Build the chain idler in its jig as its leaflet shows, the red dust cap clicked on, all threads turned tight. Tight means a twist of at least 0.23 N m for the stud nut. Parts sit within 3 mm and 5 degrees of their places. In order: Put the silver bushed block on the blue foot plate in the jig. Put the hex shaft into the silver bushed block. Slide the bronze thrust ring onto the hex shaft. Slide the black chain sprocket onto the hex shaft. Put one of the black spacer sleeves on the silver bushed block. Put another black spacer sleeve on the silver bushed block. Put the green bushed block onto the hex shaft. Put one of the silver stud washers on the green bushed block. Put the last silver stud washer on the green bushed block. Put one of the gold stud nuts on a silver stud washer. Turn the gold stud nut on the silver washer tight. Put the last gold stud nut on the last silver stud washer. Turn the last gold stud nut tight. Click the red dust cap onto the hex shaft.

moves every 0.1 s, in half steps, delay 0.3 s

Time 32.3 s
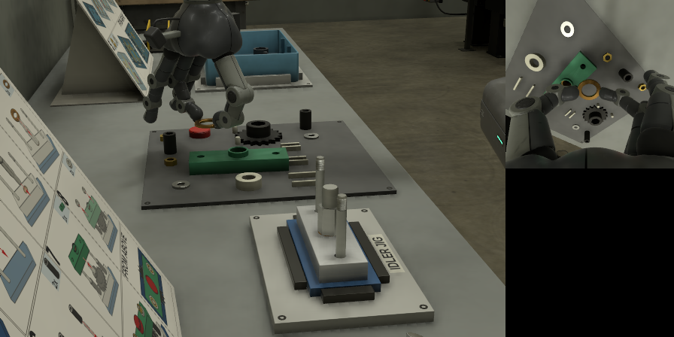C521 R483572494499600500431499572032t500470658i530600673m500526660r470611668e566448490

R539470409499506499500
R541474407500506497500
R542476406501508499500
R542480406500508500500
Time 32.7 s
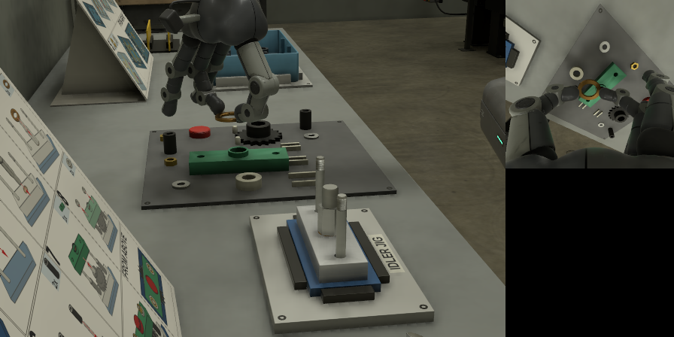C521 R492565474499600500435500576032t500470658i530600673m500526660r470611668e576444484

R541480407497506500500
R541482407499506499500
R542486406499506499500
R544490405499506499500
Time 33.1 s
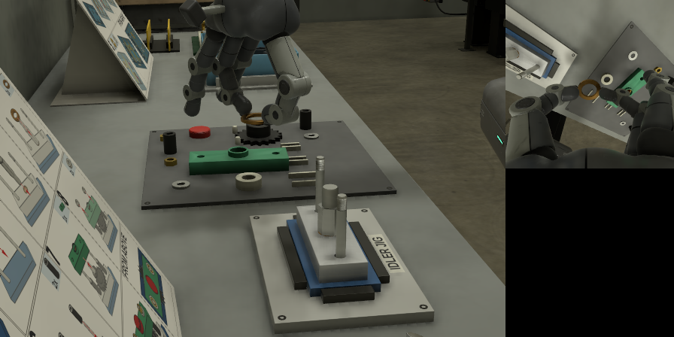C521 R501560453499600500439499579032t500470658i530600673m500526660r470611668e584442480

R544494405499508499500
R541502407500508500500
R536510414500506500500
R528520435497506500500
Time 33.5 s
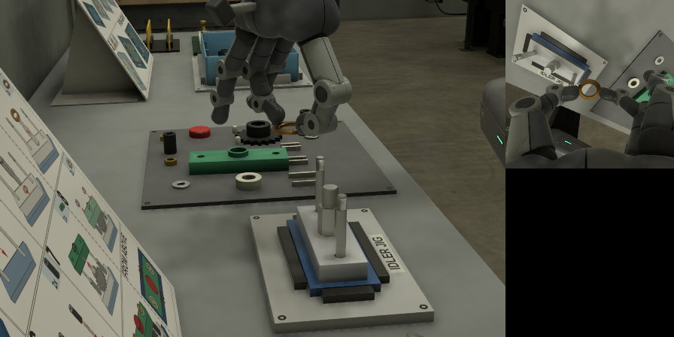C521 R511558432500600500444500583032t500470658i530600673m500526660r470611668e586442476

R516528461497506500500
R509520484
hold
hold
